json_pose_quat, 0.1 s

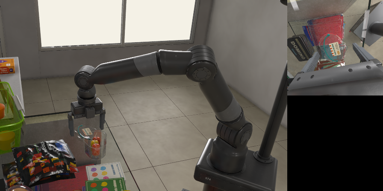R 383 -518 1017, 0 0 -100, -79 61 0, 110. Camera 1244 54 1722, -82 -33 -47, -41 91 8
{"arm": {"position": [0.383, -0.518, 1.017], "rotation": [0.000, 0.441, -0.897, 0.000], "gripper": 0.110}}

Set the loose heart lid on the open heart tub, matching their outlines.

{"arm": {"position": [0.383, -0.518, 1.012], "rotation": [0.000, 0.441, -0.898, 0.001], "gripper": 0.077}}
